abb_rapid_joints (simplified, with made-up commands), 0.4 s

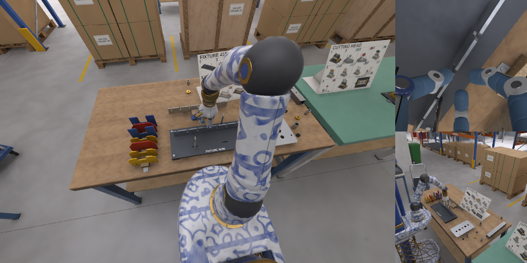R joints 11 20 14 119 -7 41 7, 452 6 99, 1 0 -100, 100 1 2, 22, tips 0 -20 146, 16 9 146, -16 9 146. Torso joints 521. Base. Camera 9 138 712, 54 -10 -83, -18 -98 0
MoveAbsJ [11.2,19.7,13.8,118.8,-6.9,41.4,6.6], v10, fine, tool0;
g_MoveTo 21.9;
Set_thumb [0.0,-20.1,146.2];
Set_index [16.0,9.5,146.4];
Set_middle [-15.6,9.4,145.9];
Set_torso [520.7];
Set_base [0.0,0.0,0.0];

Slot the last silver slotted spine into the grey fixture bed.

MoveAbsJ [9.2,26.6,13.5,101.2,-7.3,52.7,6.9], v200, fine, tool0;
g_MoveTo 22.6;
Set_thumb [0.0,-19.8,146.3];
Set_index [16.8,10.0,146.4];
Set_middle [-17.1,9.7,146.2];
Set_base [0.0,0.1,0.0];
